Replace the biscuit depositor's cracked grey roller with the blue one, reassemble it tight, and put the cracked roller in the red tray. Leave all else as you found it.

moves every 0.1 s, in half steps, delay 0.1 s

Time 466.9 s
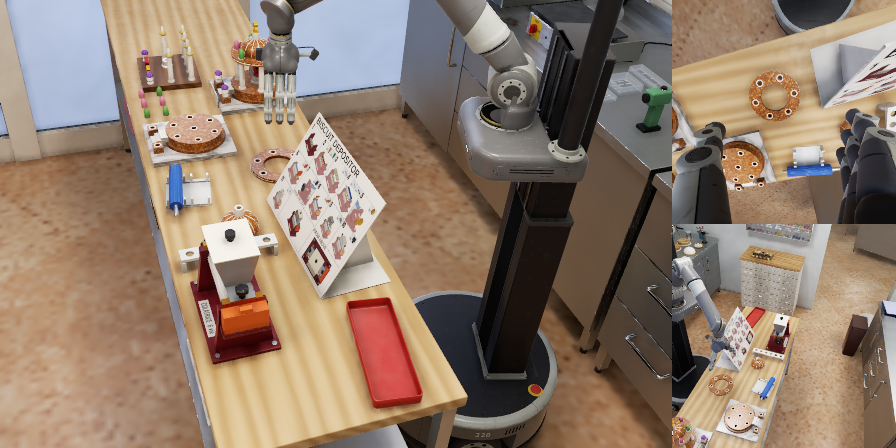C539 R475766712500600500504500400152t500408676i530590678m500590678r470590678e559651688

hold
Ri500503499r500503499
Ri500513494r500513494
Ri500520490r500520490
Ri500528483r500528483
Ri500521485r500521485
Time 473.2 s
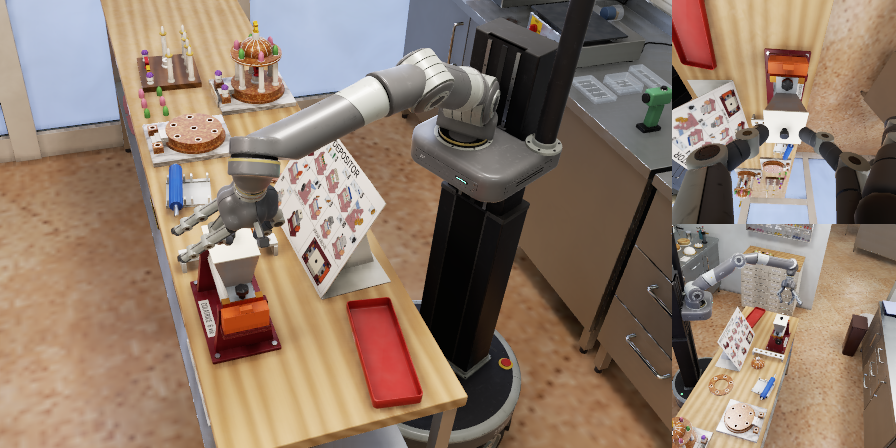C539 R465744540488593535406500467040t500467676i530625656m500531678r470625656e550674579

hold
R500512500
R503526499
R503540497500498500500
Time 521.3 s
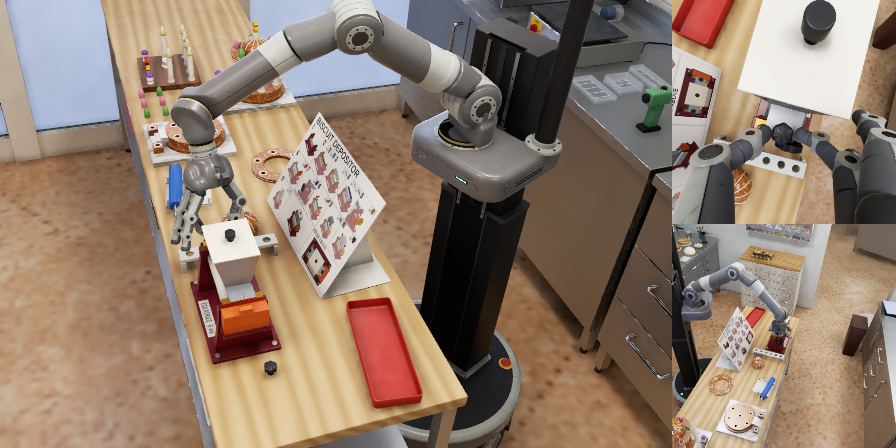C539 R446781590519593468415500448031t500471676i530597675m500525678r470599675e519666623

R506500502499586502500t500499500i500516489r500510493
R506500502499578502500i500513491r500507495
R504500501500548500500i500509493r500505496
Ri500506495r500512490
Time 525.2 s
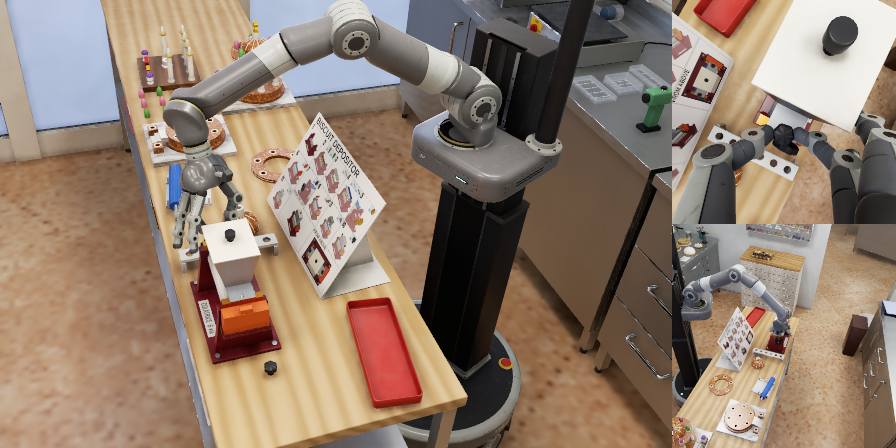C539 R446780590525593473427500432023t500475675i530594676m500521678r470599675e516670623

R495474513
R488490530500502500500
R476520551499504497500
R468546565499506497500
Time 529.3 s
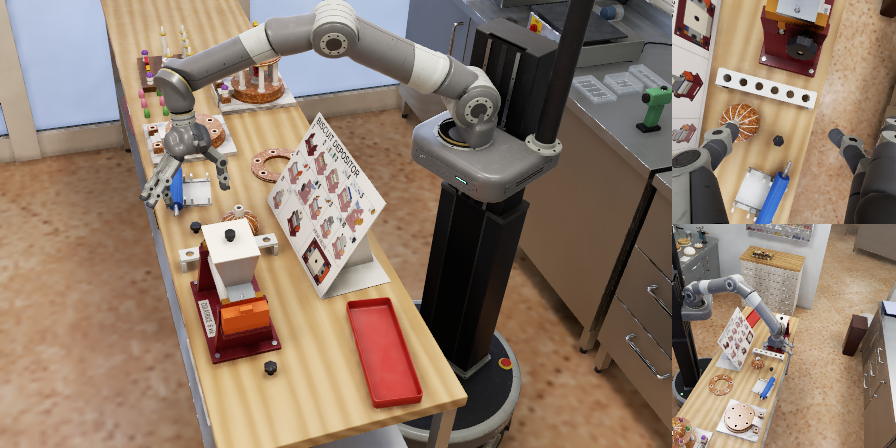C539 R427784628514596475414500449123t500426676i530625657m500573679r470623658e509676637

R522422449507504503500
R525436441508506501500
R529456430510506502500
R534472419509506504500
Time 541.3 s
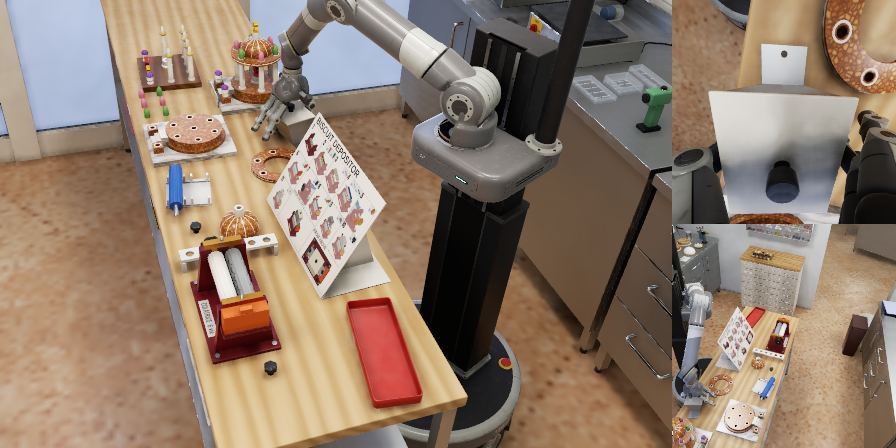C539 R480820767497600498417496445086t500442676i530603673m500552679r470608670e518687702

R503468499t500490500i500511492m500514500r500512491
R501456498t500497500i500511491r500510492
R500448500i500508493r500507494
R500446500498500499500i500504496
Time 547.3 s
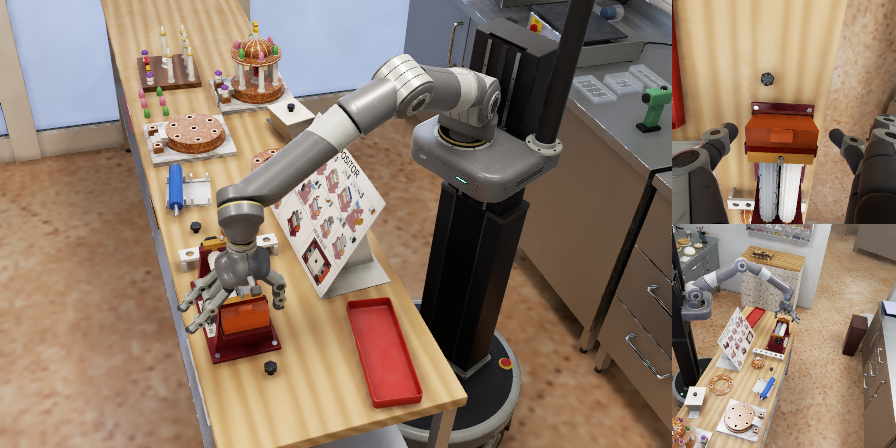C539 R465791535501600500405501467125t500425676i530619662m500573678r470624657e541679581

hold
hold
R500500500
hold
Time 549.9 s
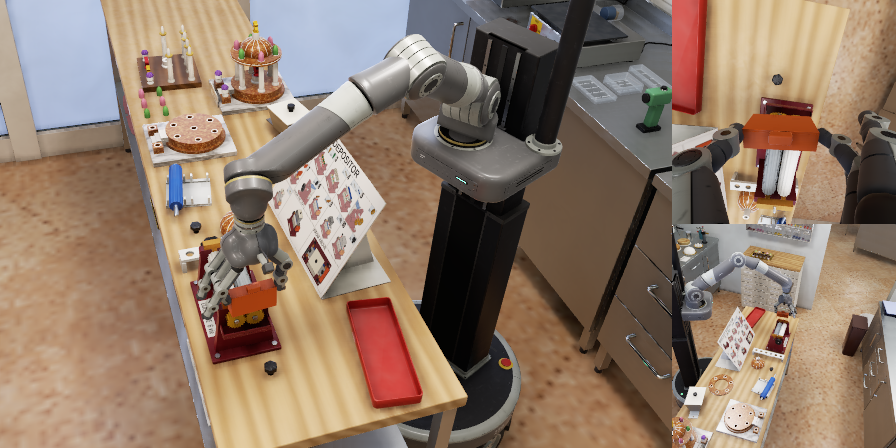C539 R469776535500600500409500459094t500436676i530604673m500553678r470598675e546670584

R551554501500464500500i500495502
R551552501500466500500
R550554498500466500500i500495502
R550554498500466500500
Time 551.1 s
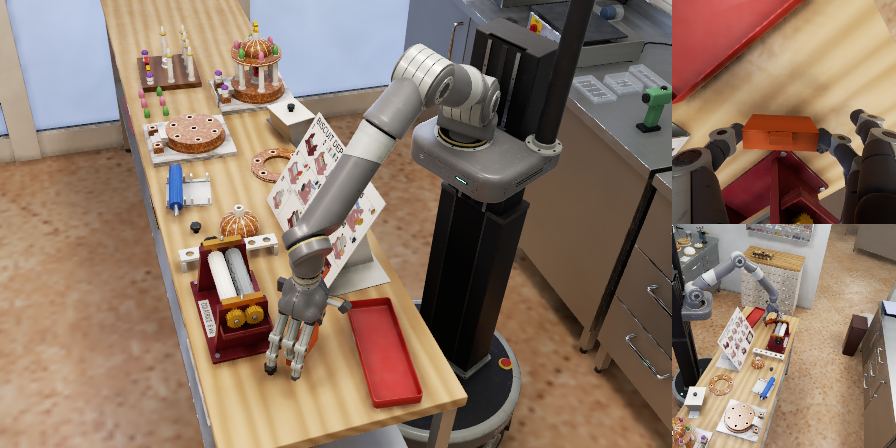C539 R498812534500600501456501410094t500436676i530595676m500553678r470594676e550673580

R500510500
hold
hold
Rt500515500m500476497
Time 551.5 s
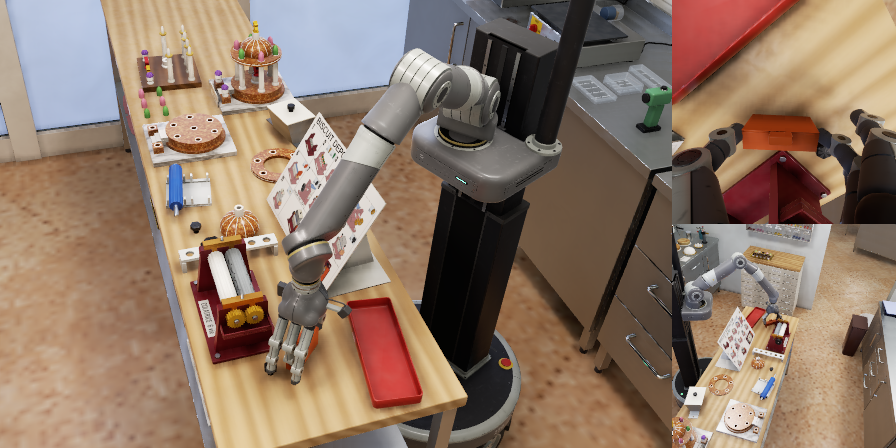C539 R498815534500600500456501410094t500436676i530595676m500553678r470594676e549674579

R500498500t500505501m500492500
Rt500499500m500501500
R499498502t500498500m500502500
R499496502t500497500m500503500
R500492500t500496500m500503500
R500480500t500491500i500514493m500513500r500514493
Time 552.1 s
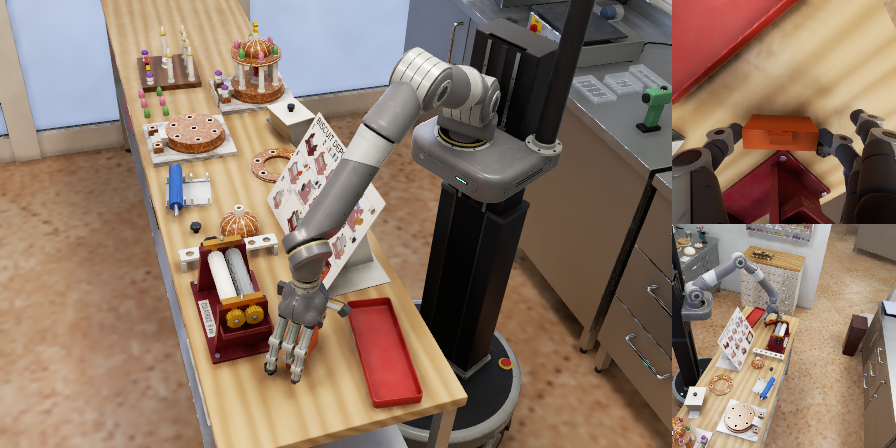C539 R498814534500600500456500410100t500433676i530595676m500556678r470594676e549674579

R500468500i500517491r500520489
R500454500t500495500i500517490
R495444502500502500500t500500499i500516489r500515490
R471440508500518500500t500503500i500513490r500512491
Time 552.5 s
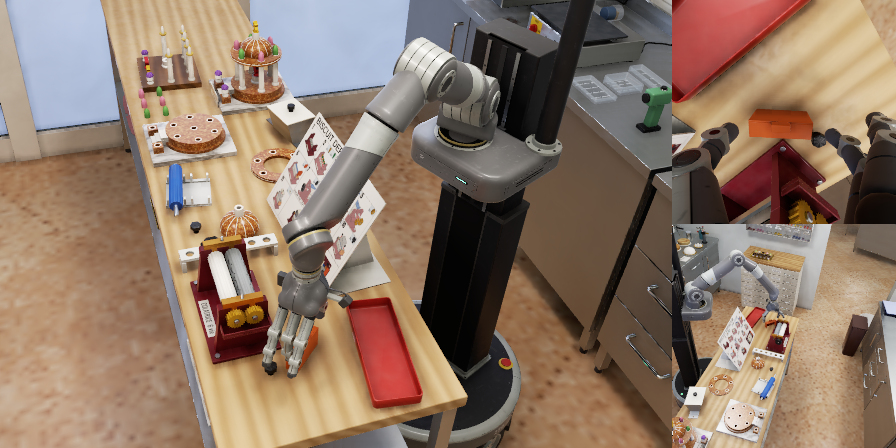C539 R497806534500600500456500410119t500426676i530612667m500568678r470613666e551670581

R443442514500536500500t500504500i500509493r500509493
R423446517500548500500t500503500i500504497r500505495
R416446519499554502500i500504496
R415446521499556502500i500502498
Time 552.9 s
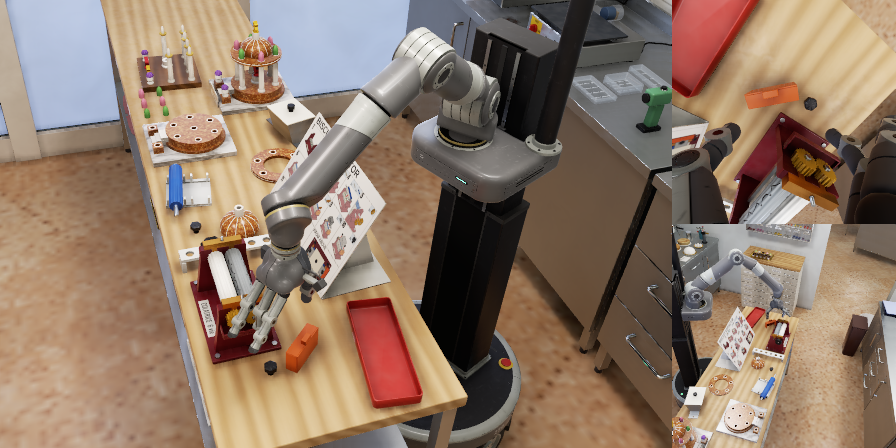C539 R486794537500600500435500424117t500429676i530623659m500568678r470623658e551666584

R417446519497556501500
R423454517497550501500r500501500
R434468515500542500500
R460500508500526500500
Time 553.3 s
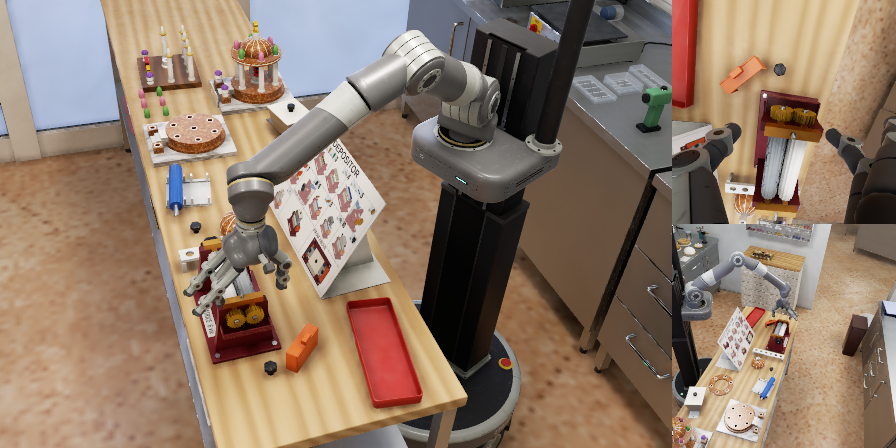C539 R468783541498600499410498457116t500429676i530625657m500568678r470625656e546669586

R486530503
R498536499
R500526500
R500516500
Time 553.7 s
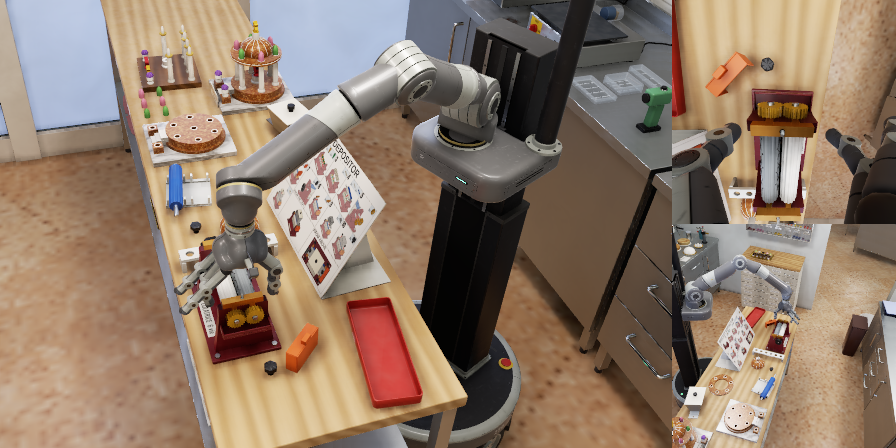C539 R463787542499600499405499468116t500429676i530625657m500568678r470625657e542673585

R500510500
hold
hold
hold
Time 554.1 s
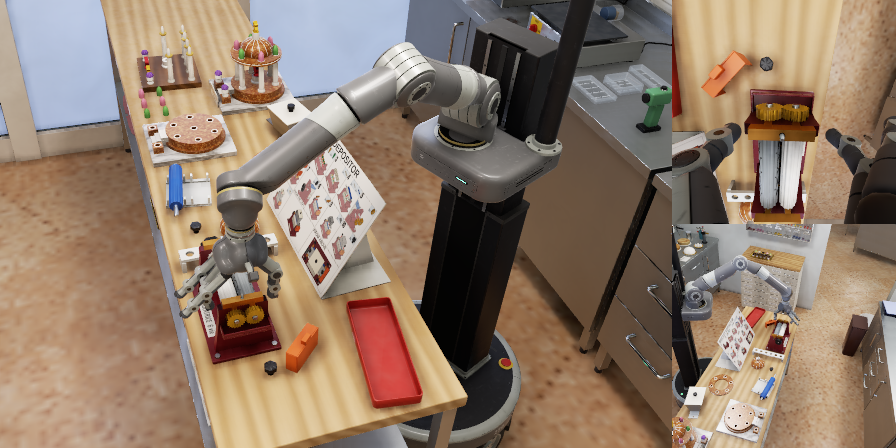C539 R463789542498600499405498468116t500429676i530625657m500568678r470625657e541674584

Rt500508500m500492500
Rt500512500m500488500
Rm500488500
Rt500507500m500488500
Rt500493500m500488500
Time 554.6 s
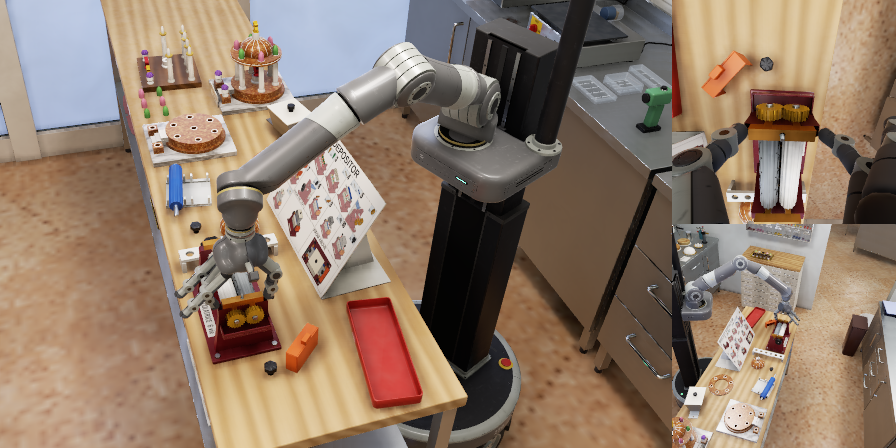C539 R463789542498600499405498468097t500438676i530625657m500558678r470625657e541674584

Rm500488500
Rt500498500m500499500
Rt500508500i500497503m500490499r500498502
Rt500517500i500493506m500480497r500494505
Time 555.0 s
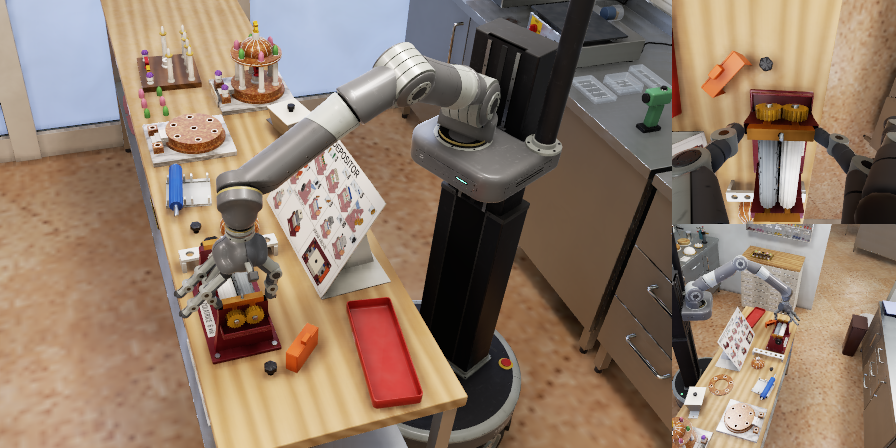C539 R463789542498600499405498468093t500434676i530625657m500550678r470625657e541674584

Rt500520499i500493506m500472495r500491508
Ri500492506r500492507
Rt500519499i500492506m500469494r500492506
R502494501i500492506r500492506
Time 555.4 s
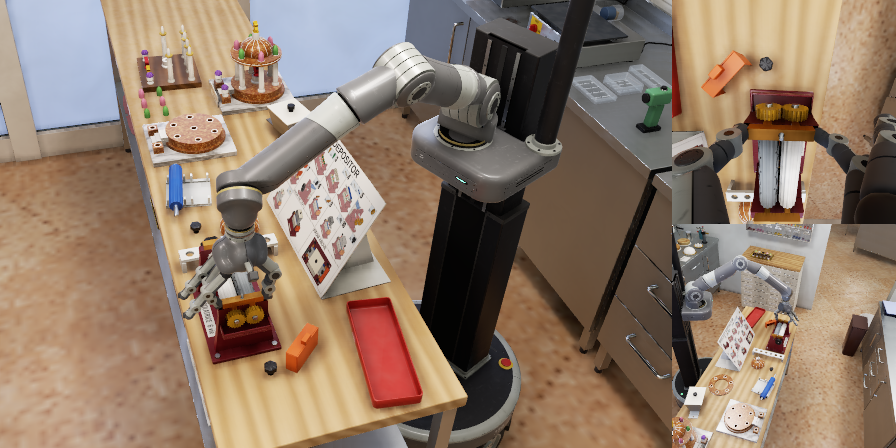C539 R462788542498600499405498467084t500442676i530616664m500549678r470616664e541674584

R502478501i500492505
R502460501i500492505r500498501
R502448501i500493504
R503462493i500492504
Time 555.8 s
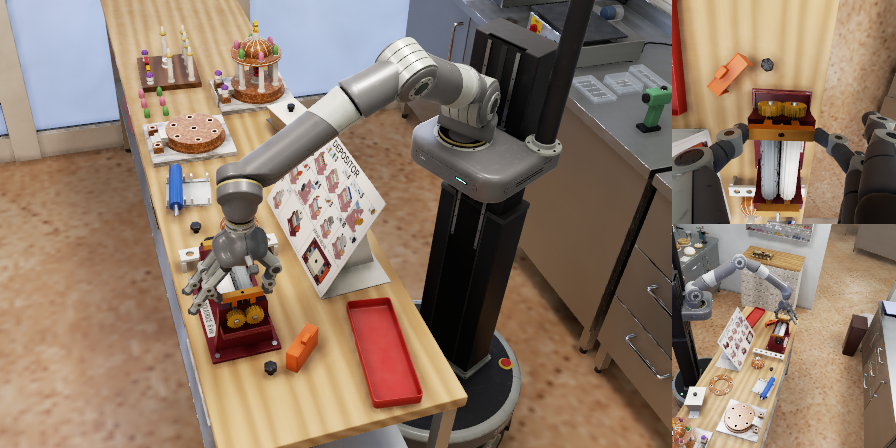C539 R463783542498600499405498468084t500442676i530606671m500549678r470608670e542672585

R503490475r500497502
R506524457i500494503r500495503
R509552443i500494503e499552463
R511566438e496564460
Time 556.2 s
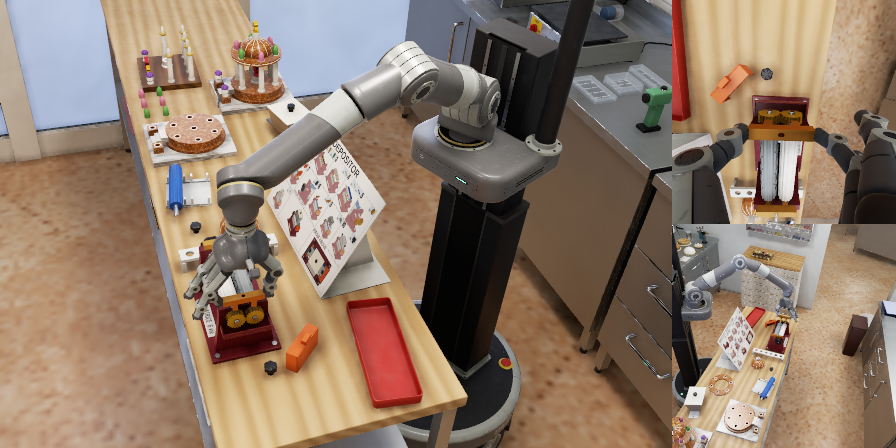C539 R464782537498600499405498468084t500442676i530599674m500549678r470605672e543674584

R512570436
R514576437
R512570436r500498501
R513566439
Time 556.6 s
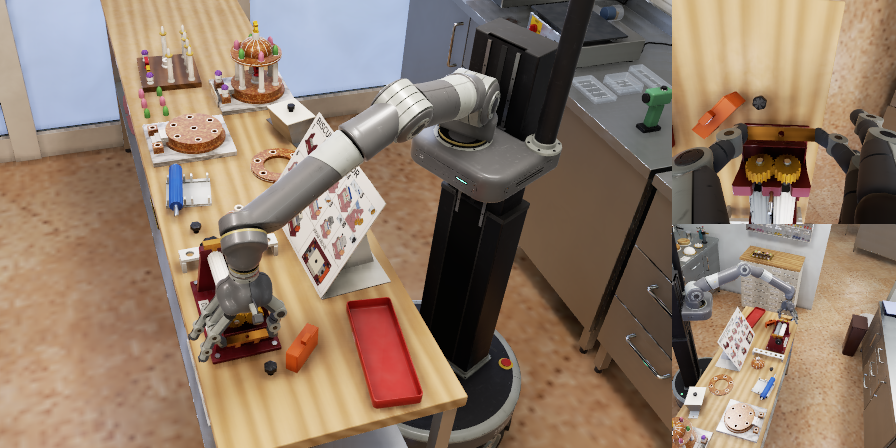C539 R467799521499600500405499468084t500441676i530595676m500548678r470603673e541689576

R512564440
R507560455
R502554477
R499540491
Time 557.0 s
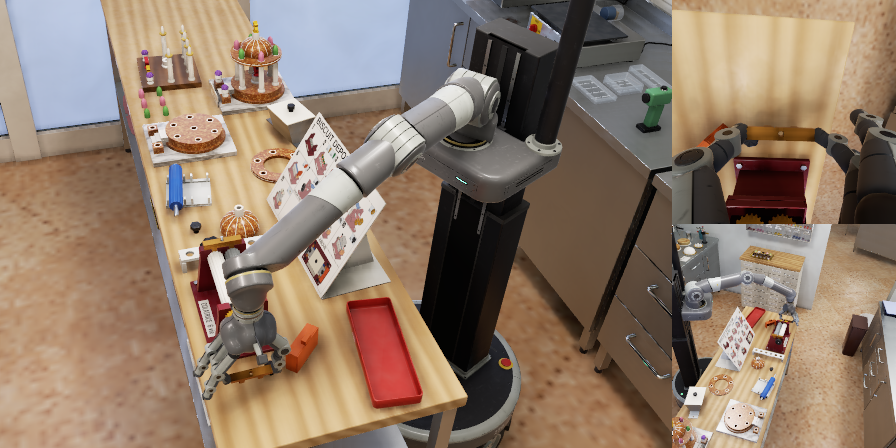C539 R469812510499600500405499468084t500441676i530595676m500548678r470601674e539707571

R499526497
R500516500
R499510502
R497504501
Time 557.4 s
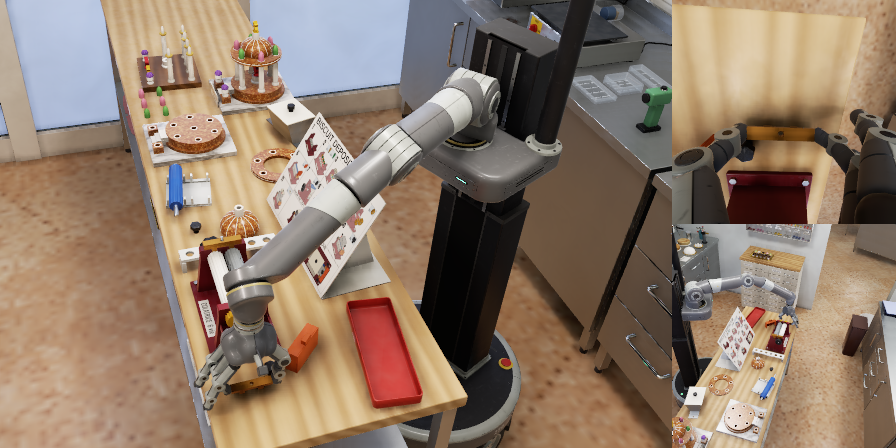C539 R469820509499600499405498468084t500441676i530595676m500548678r470601674e538713571

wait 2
Rt500514499m500478496r500499500
Rt500505500m500492499
Rt500499500m500501500r500501500
Rt500498500m500502500
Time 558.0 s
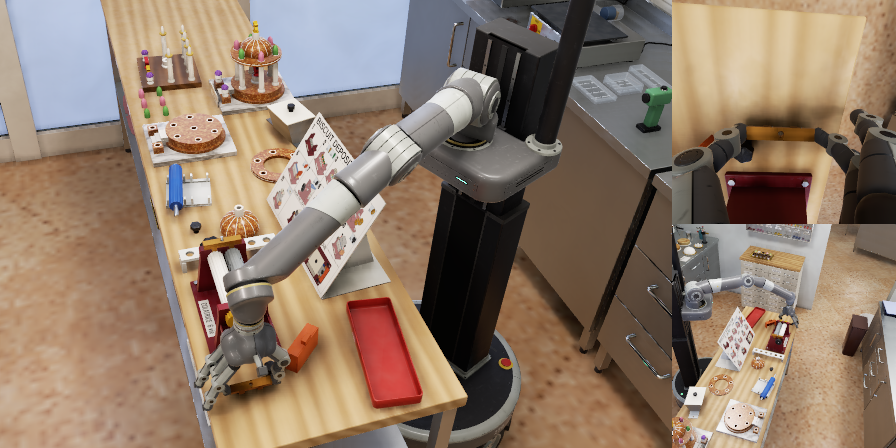C539 R469820509498600499405498468085t500440676i530595676m500548678r470600674e538713571

R502496501t500497500m500503500
R500492500t500496500m500504500r500499500
R500480500t500491500i500515492m500513500r500509494
R499468502t500493500i500519489m500511500r500511493
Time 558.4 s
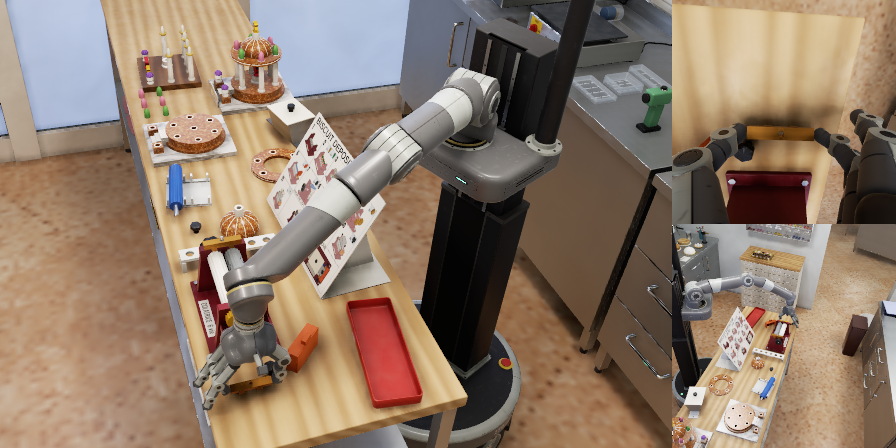C539 R469819509498600499405498468091t500437676i530595676m500552678r470601674e538712571

R499450508t500497500i500519489r500514491
R495436518t500502500i500516489r500512491
R489426539t500504500i500511491r500509493
R483422560
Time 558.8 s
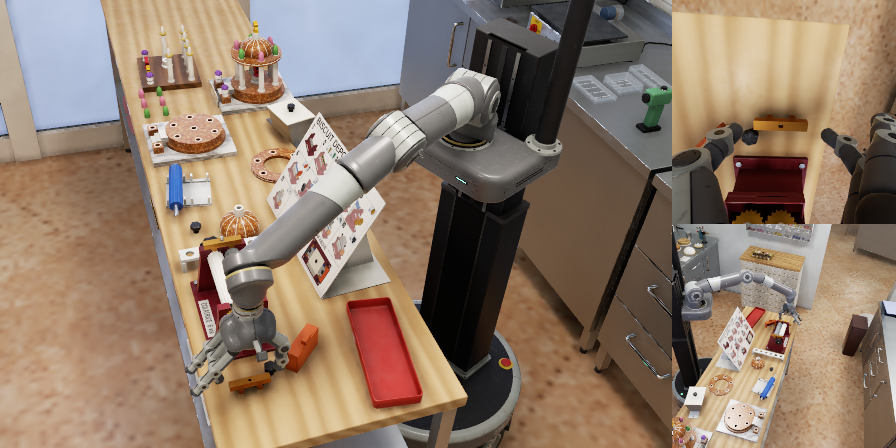C539 R468809511498600499405498468107t500432676i530617663m500562678r470616664e540703572

R481420570i500505496r500505496
R481422570i500503497r500505495
R481426572
R479436576i500505496r500504496e508442529
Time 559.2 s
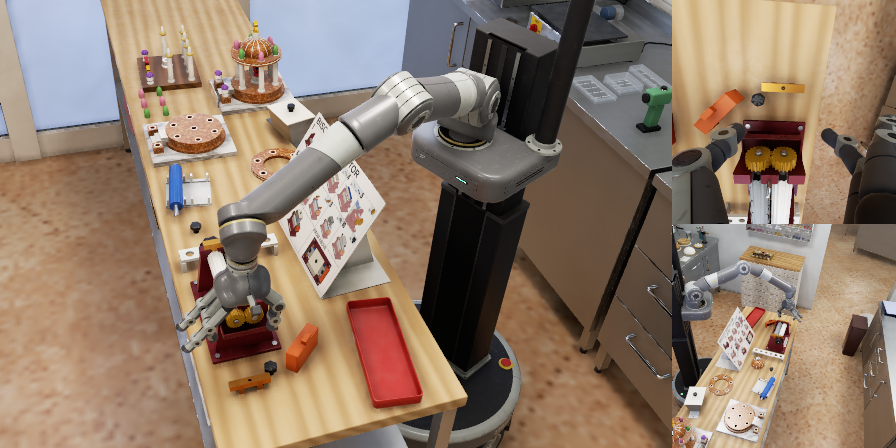C539 R465793523498600498405497468104t500435676i530620661m500562678r470621660e541684578

R476452583i500505496r500503497e504452529
R476468589r500503497e495456535
R473484597i500503497e489462539
R472494601r500503497
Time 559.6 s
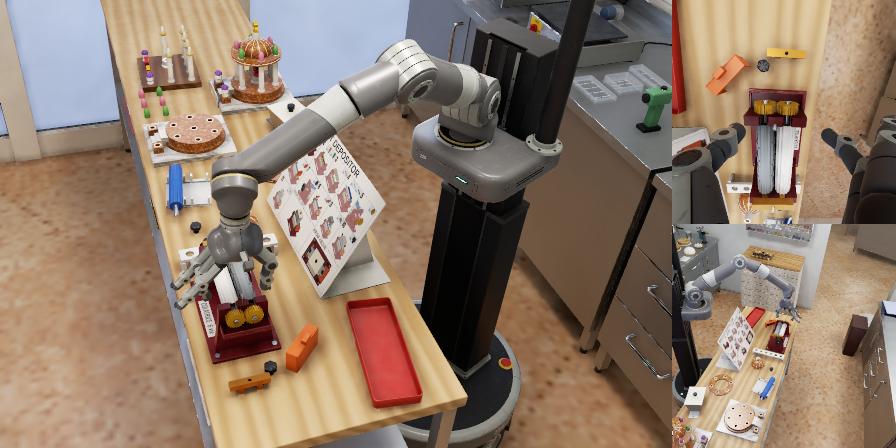C539 R460780544498600498405498468104t500435676i530623659m500562678r470620662e542672586

R471498602r500503497
R471498602i500501499r500503497
R471500602502500501500r500503497
R472500601
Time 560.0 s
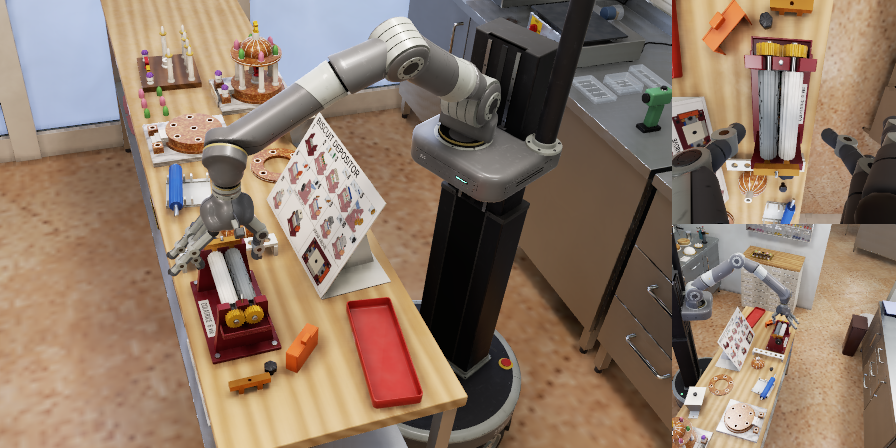C539 R453779566498600499405498467104t500435676i530624657m500562678r470617664e538665595

R475504593r500505496
R480508580
R486524546r500505496
R496538516r500505496
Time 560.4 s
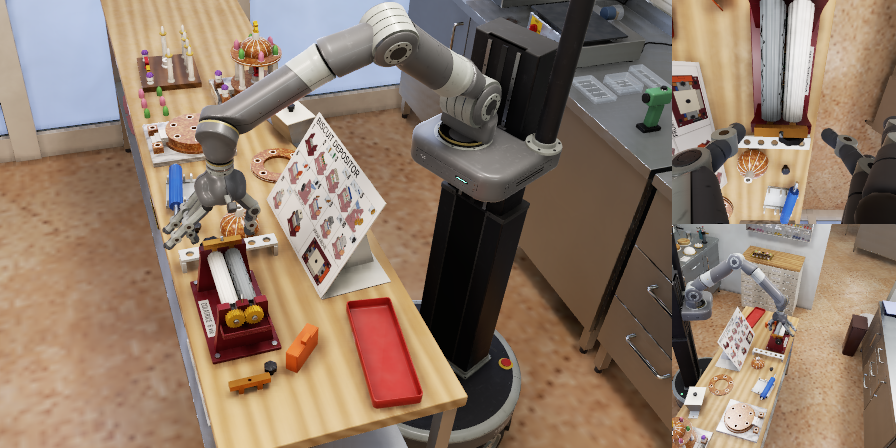C539 R447780587498600499406498467104t500435676i530624657m500562678r470619662e533662603

R500536500r500504496
R498526499
R499516502r500504496
R500510500
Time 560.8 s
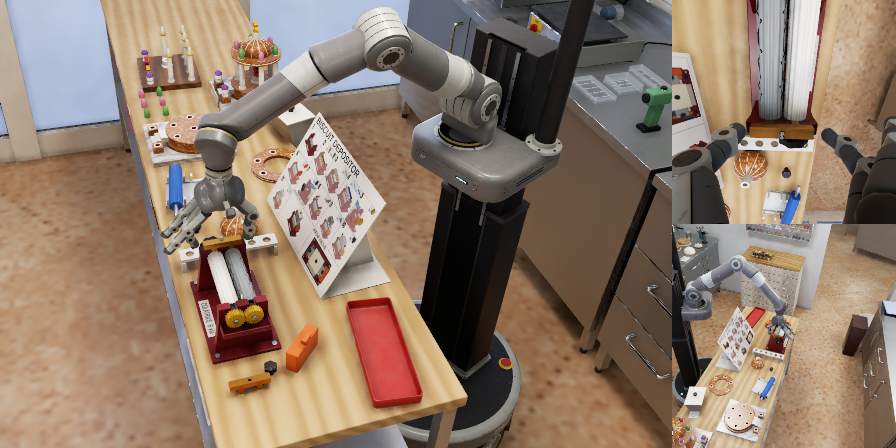C539 R447788589498600499405498467104t500435676i530624657m500562678r470621660e530666603

hold
hold
hold
Rt500504500m500496500r500503497
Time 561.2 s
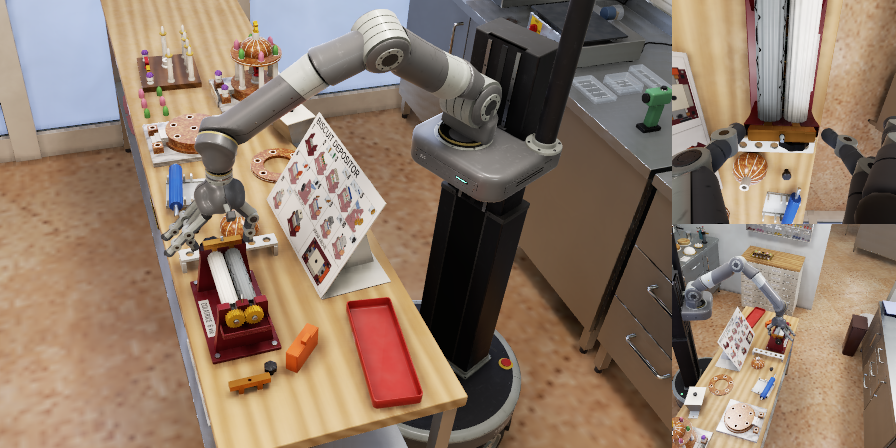C539 R447789589498600499405498467104t500435676i530624657m500562678r470621660e530666603

Rt500512500m500488500
Rm500488500
Rt500498500m500488500r500504496
Rm500494500
Rt500503500i500498502m500491499r500503497
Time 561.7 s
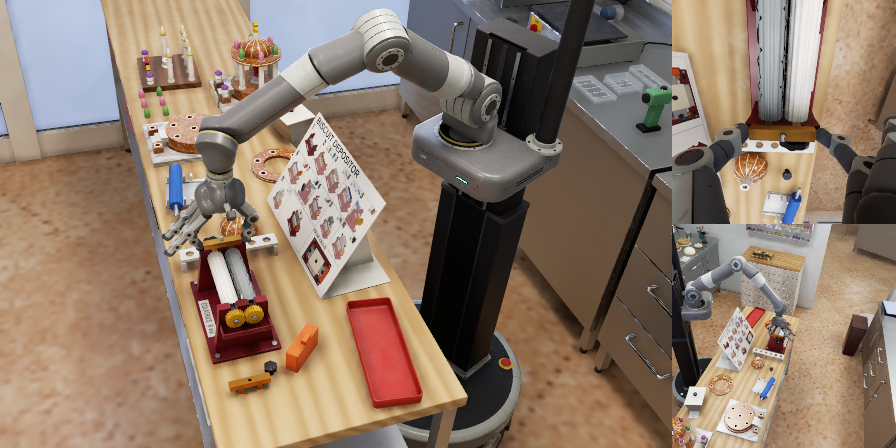C539 R447789589498600499405498467088t500442676i530624657m500553678r470620661e530666603

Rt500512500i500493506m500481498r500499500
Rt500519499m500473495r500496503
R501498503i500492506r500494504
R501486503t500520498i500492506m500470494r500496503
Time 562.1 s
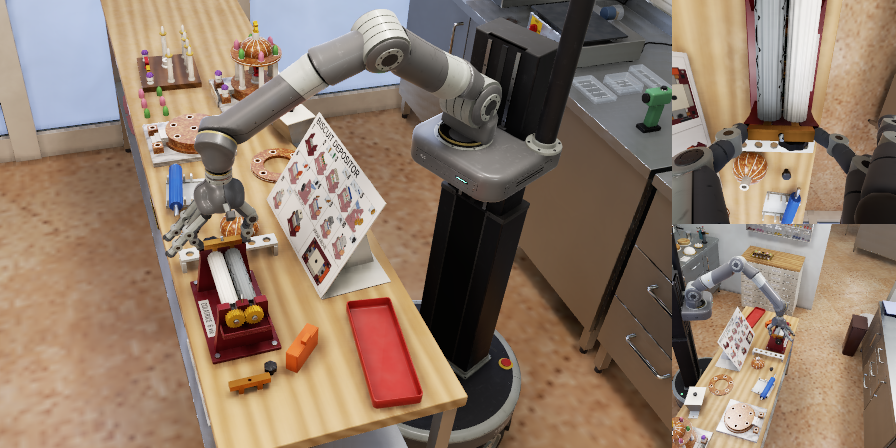C539 R447789589498600499405498467086t500440676i530621660m500549678r470617664e530666603

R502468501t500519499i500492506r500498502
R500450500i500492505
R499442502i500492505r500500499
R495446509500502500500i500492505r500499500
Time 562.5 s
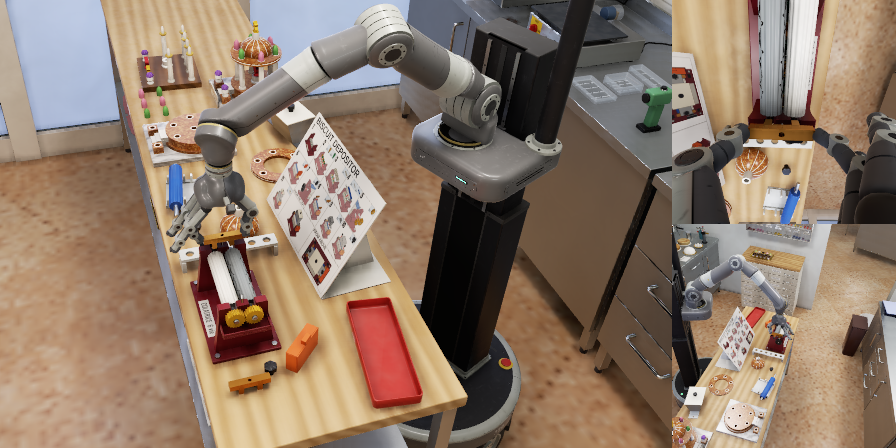C539 R447783589498600499405498467084t500442676i530610668m500549678r470609670e532663604

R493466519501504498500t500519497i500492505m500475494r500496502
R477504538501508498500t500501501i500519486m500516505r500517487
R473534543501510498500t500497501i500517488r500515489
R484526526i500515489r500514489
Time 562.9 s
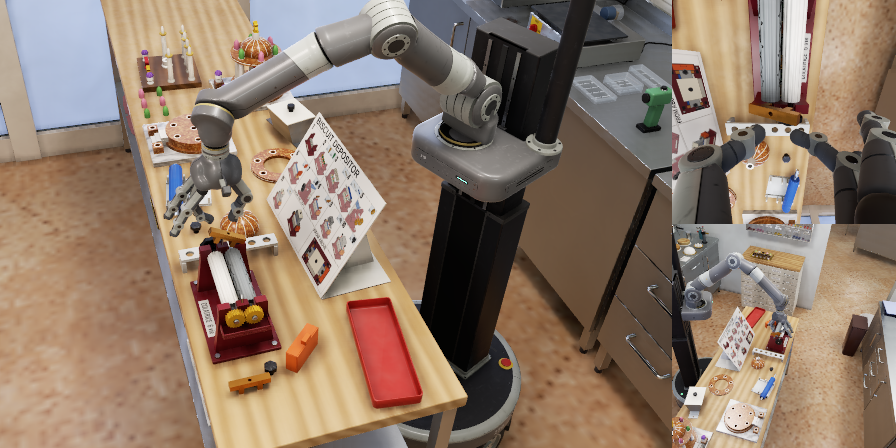C539 R444776594498600500404498471034t500463674i530606671m500521673r470610669e532661607

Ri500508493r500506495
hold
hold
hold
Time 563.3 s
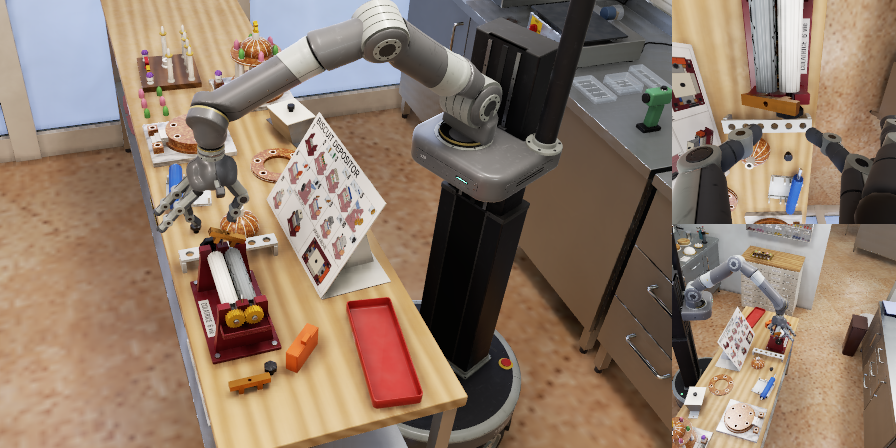C539 R442779597498600500404498473059t500458676i530623658m500540678r470625657e530663607

R505500498498500506500t500494500m500506500
R516498493497500514500t500485500m500514500
R523496490496498522500t500478500m500521500
R528496487494498528500t500480500m500519500
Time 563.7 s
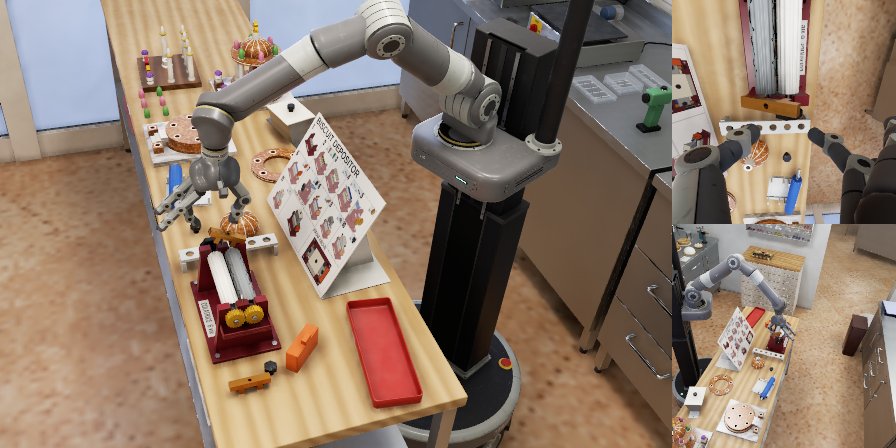C539 R443779596493600498404493473069t500453676i530624657m500546678r470625657e533660607

R533496487492500531500
R535496486491500533500
R535496486492500531500
R530498488494498528500
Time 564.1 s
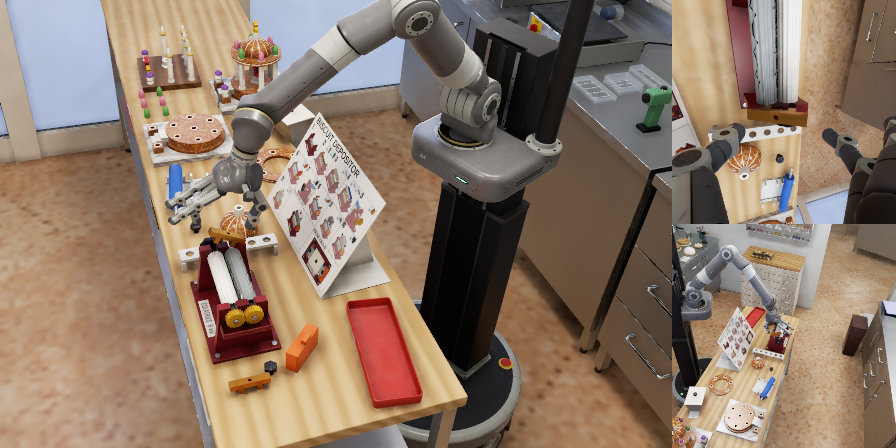C539 R450778593471595492408470474106t500434676i530624657m500564678r470625657e545649610

R518498492495498519500
R510498497498500512500
R505500498500500506500
R505502498499500504500
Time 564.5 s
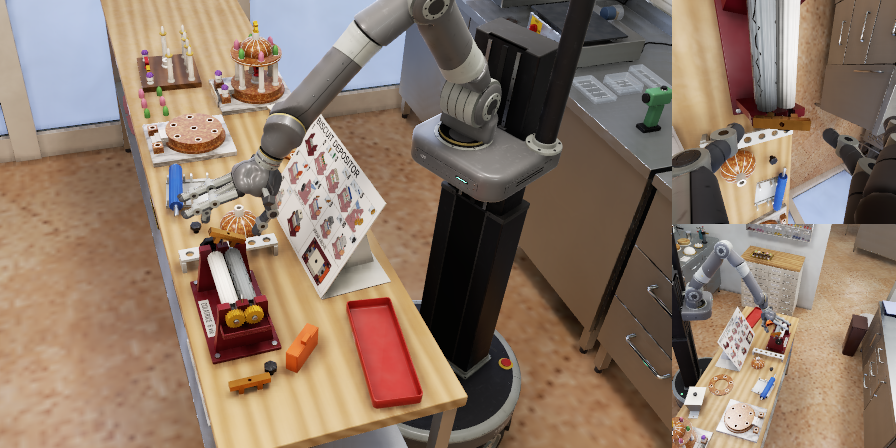C539 R454777591456589488415454475108t500433676i530624657m500564678r470625657e551644614

hold
hold
hold
hold
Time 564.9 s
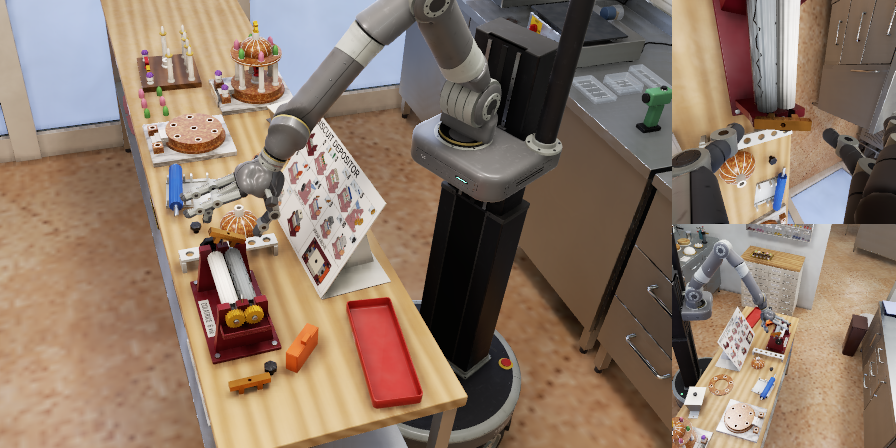C539 R455778591454588488415453475108t500433676i530624657m500564678r470625657e551643614

hold
R491514496503500499500
R483526494505502498500
R481532493503502497500
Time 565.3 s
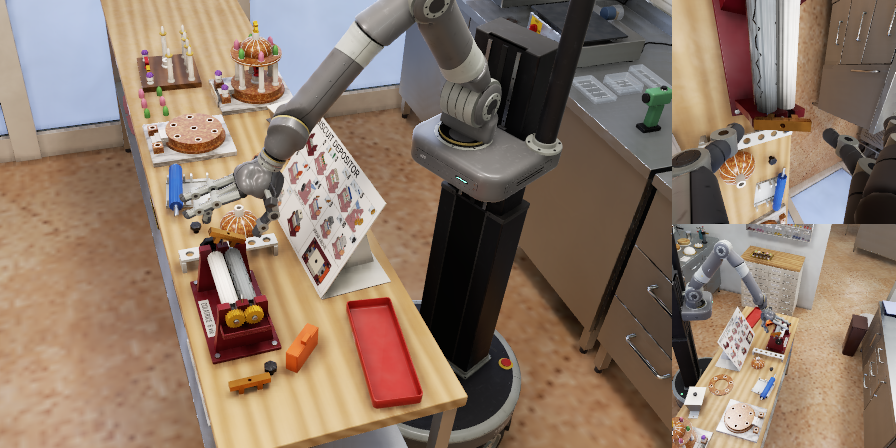C539 R454779591455588488415453475108t500433676i530624657m500564678r470625657e550644613

R486526497
R493512502
hold
R501500498
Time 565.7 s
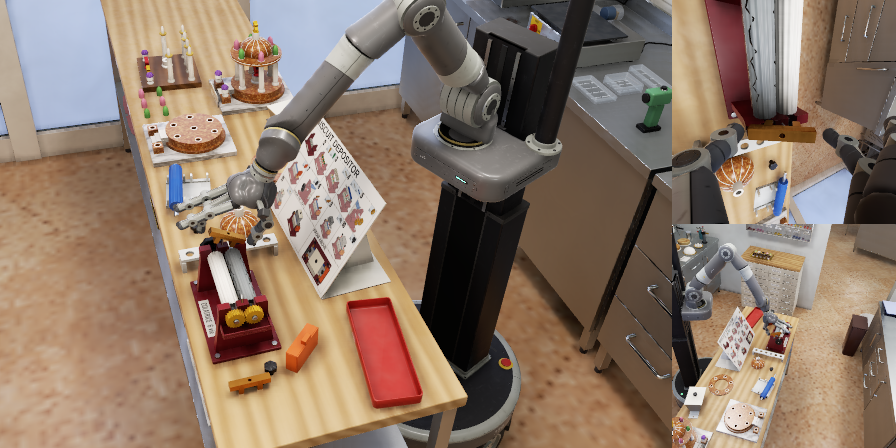C539 R451784590456589490414455475108t500433676i530624657m500564678r470625657e546648610

hold
hold
hold
Rt500513500m500492500
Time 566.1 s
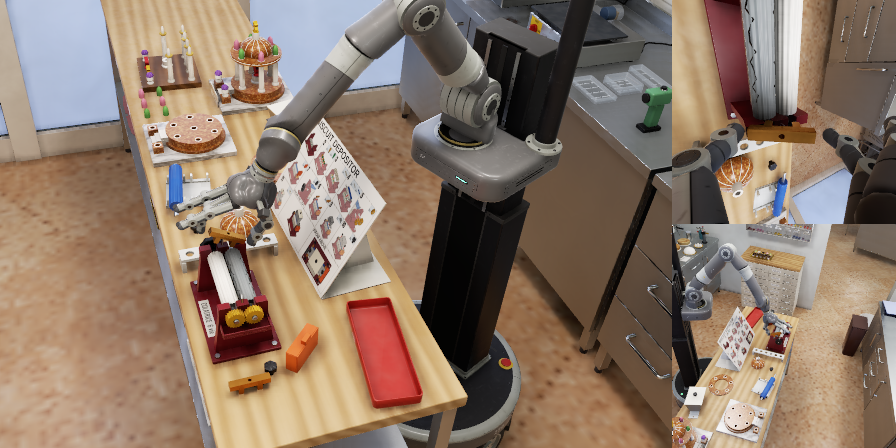C539 R451784590456589490415455475108t500433676i530624657m500564678r470625657e546648610

Rt500516500m500489500
Rt500513500m500489500
Rt500495500m500489500
Rm500488500
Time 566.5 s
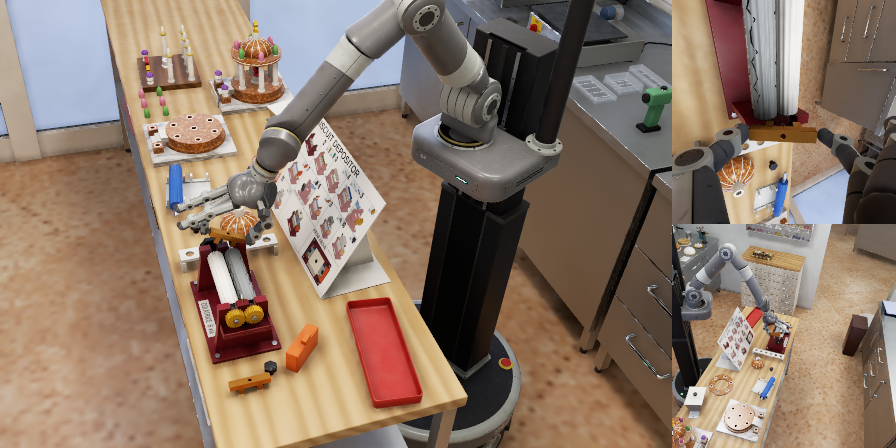C539 R451784590456589490414455475089t500443676i530624657m500555678r470625657e546648610

Rt500498500i500500501m500496500
Rt500508500i500496504m500488498r500497503
Rt500517499i500493506m500478496r500493506
Rt500517499i500493506m500475495r500491507
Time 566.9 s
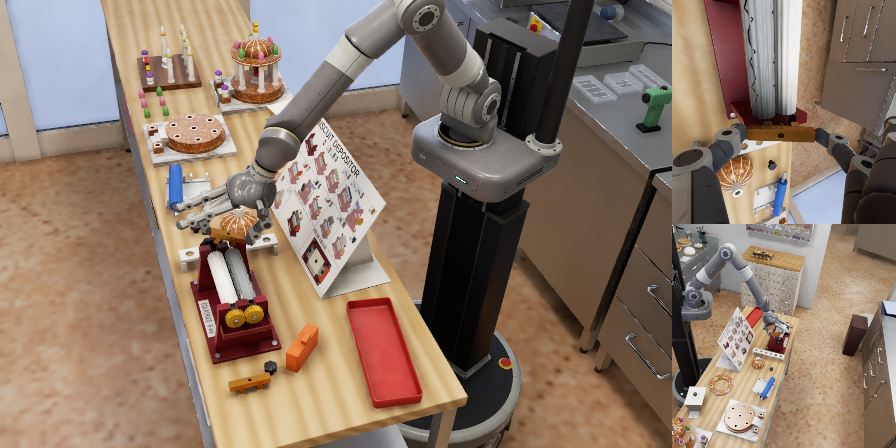C539 R451784590456589490415455475087t500439676i530624657m500550678r470624658e546648610

Rt500521499i500492506m500471495r500492506
R502494501i500492506m500470495r500492506
R500482500i500492506r500492505
R500474500i500492505r500492505
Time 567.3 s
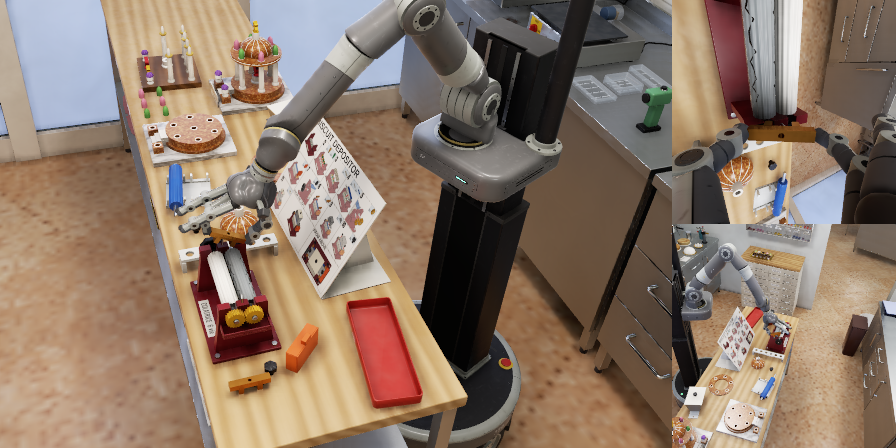C539 R451784590456589490414455475084t500442676i530616664m500549678r470615665e546648610

R500474500i500492505r500492505
R500482500i500492505r500492505
R500486500i500492504r500492505
R500490500
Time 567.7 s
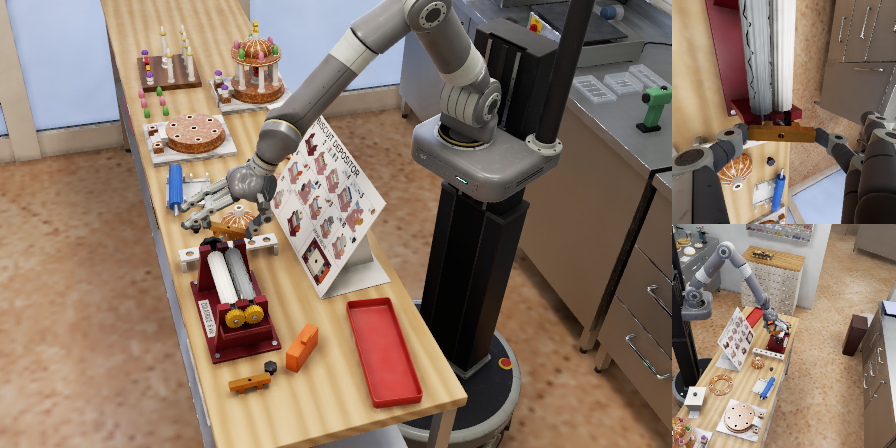C539 R451779590456589490414455475084t500442676i530605672m500549678r470604672e549646610

hold
Ri500495502r500499500
hold
hold
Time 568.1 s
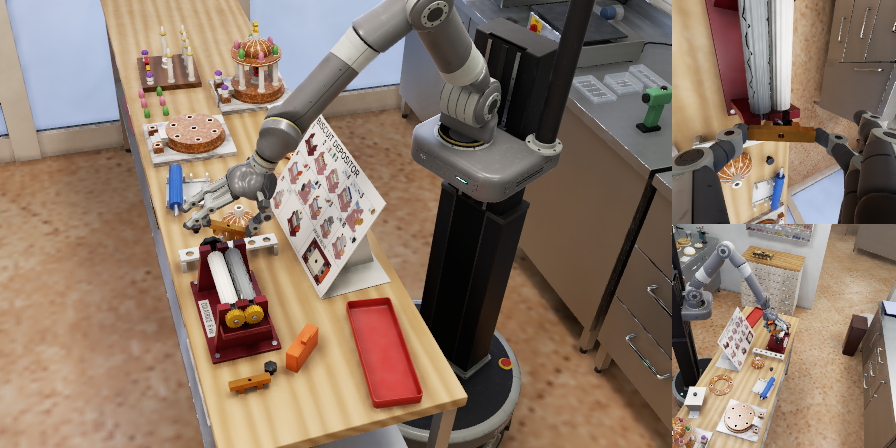C539 R451778590456589490415455475084t500442676i530598675m500549678r470599675e550646610

R490498513500502496500r500498501
R478498528501504492500
R466498545501506486500
R457498556499508480500
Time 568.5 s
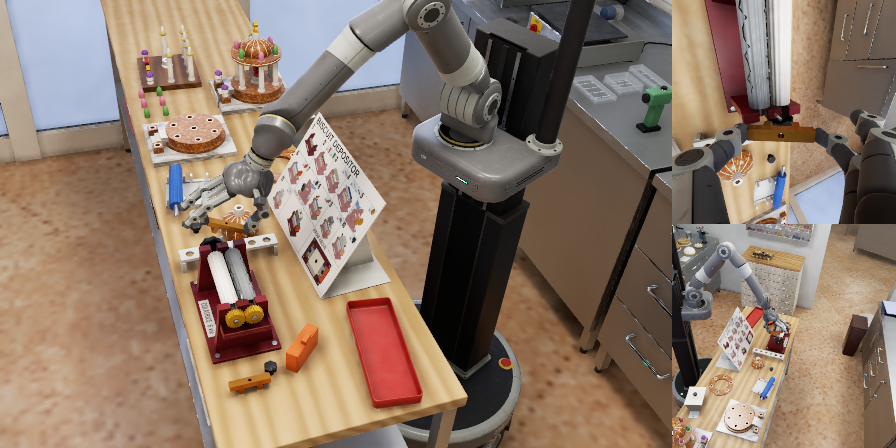C539 R449778592458590491413457476084t500442676i530595676m500549678r470597676e548647611

R447498570498510478500
R443502576499510476500
R447516570500510477500
R454534557500510478500e432558508
